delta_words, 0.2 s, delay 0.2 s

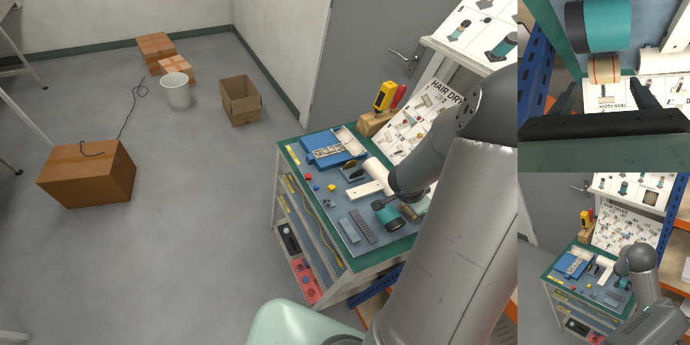R 462 624 377, 55 81 20, -35 0 94, 79. Camera 1546, 0 78 62, 100 0 0

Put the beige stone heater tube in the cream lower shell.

R right 6 down 9 away 3 tipaway 0
